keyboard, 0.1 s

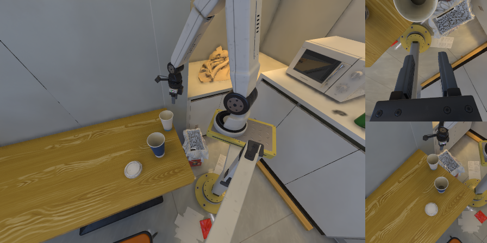R -44 449 557, -7 100 6, 27 -4 96, 31. Camera 1444, 0 75 66, 100 0 0

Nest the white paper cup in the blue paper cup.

> a9 f20 s5 i1 q2 j1
